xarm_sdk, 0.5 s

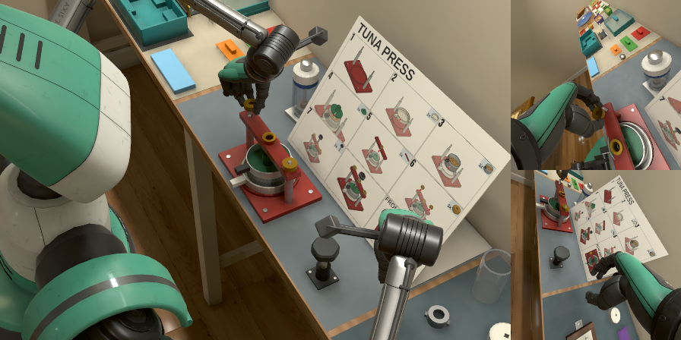R 465 -218 170, 0 -1 -100, 64 76 -1, 34, tips 15 22 124, 23 71 126, 6 71 125, -10 40 66, -21 39 60. L 459 212 152, 0 -2 -100, 12 -99 2, 19, tips 14 -30 124, 25 -63 126, 6 -64 125, -10 -42 56, -22 -42 51. Base. Camera 19 -672 1041, 30 60 -74, 89 -46 -1
right.set_servo_cartesian([465.2, -218.2, 169.7, -179.5, 0.1, 139.8])
right.set_gripper_position(300)
right.move_thumb(15.0, 22.2, 124.2)
right.move_index(23.3, 70.9, 125.7)
right.move_middle(6.0, 71.2, 125.3)
right.move_ring(-9.7, 40.1, 65.8)
right.move_little(-21.5, 38.9, 59.7)
left.set_servo_cartesian([458.6, 212.5, 152.3, 179.0, -0.2, 6.9])
left.set_gripper_position(167)
left.move_thumb(14.5, -29.7, 123.7)
left.move_index(24.8, -63.1, 125.6)
left.move_middle(6.0, -63.9, 125.1)
left.move_ring(-10.0, -42.3, 56.1)
left.move_little(-21.7, -41.6, 50.8)
base.move(0.0, 0.0, 0.0)

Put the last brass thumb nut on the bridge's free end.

right.set_servo_cartesian([465.0, -218.4, 169.5, -179.5, 0.1, 139.8])
right.set_gripper_position(299)
right.move_thumb(15.2, 21.6, 123.7)
right.move_middle(6.0, 71.3, 124.7)
right.move_ring(-9.8, 40.8, 65.1)
right.move_little(-20.7, 39.2, 59.2)
left.set_servo_cartesian([460.5, 228.7, 151.9, 179.4, -0.4, 9.9])
left.set_gripper_position(34)
left.move_thumb(17.4, -52.5, 115.8)
left.move_index(22.1, -49.9, 121.3)
left.move_middle(6.1, -52.6, 120.7)
left.move_ring(-10.5, -41.7, 56.6)
left.move_little(-21.0, -40.7, 51.6)
